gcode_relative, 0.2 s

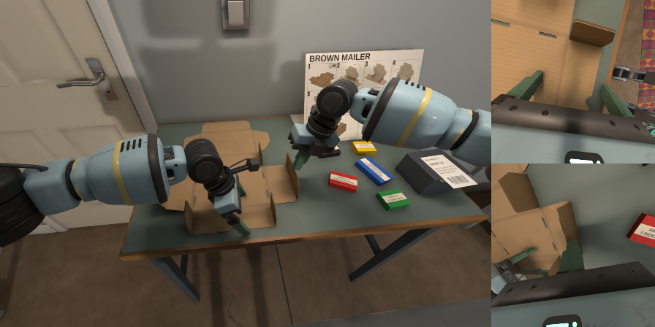R 559 -198 81, -1 23 -97, -1 -97 -23, 0. L 464 -33 20, -5 -38 -92, -100 2 5, 109. Base. Head -6 47. Camera 186 -8 504, 68 -7 -73, -11 -99 0

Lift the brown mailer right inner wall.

T1 G91 G1 X-0.3 Y35.0 Z13.0 A0.0 B0.0 C0.0 S0.5
T2 G91 G1 X0.0 Y0.0 Z0.0 A0.0 B0.0 C0.0 S110.0
